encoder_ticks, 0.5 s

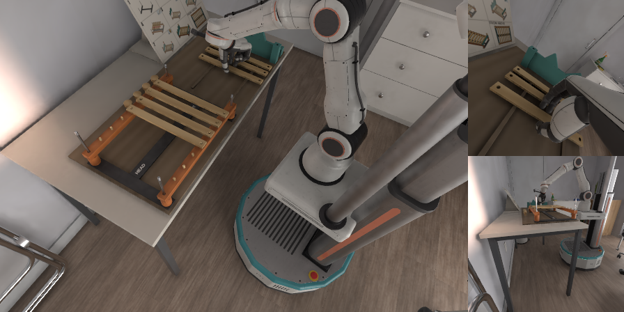R joints 2 21 106 -68 65 92, 621 -165 822, 2 -6 -100, 16 -99 6, 33, tips 21 39 177, 34 93 179, 9 93 178, -14 57 94, -30 56 85. Torso joints 382. Base. Camera 60 635 1617, 27 -46 -84, -79 -61 8
2076,2283,3255,1275,2789,3090,33,21,39,177,34,93,179,9,93,178,-14,57,94,-30,56,85,382,0,0,2048

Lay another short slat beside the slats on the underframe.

2083,2295,3255,1273,2774,3100,11,21,45,177,33,85,177,9,86,178,-14,57,93,-30,56,84,382,0,0,2048
